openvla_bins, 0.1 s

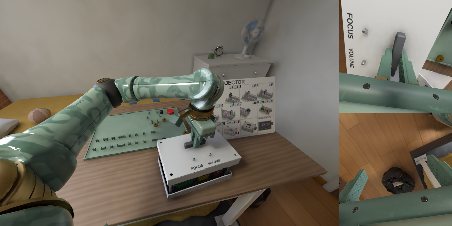R 528 310 86, 0 82 58, -100 -2 2, 110. L 90 103 435, 0 81 58, -29 -56 78, 13. Base. Head 36 35. Camera 1284, 0 -82 -58

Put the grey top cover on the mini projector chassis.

128 128 128 128 128 128 255 128 134 132 128 128 128 0 128 128 128 128 128
